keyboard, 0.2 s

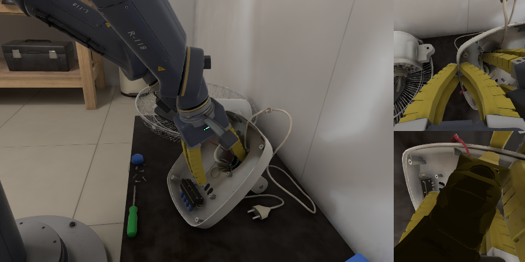R 68 336 479, 38 91 16, 84 -41 36, 81. L 53 285 572, 70 70 12, 16 0 -99, 0. Camera 432, 2 46 89, 100 -5 0

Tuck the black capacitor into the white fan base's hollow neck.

R> d4 f3 w2 i1 l3 x1
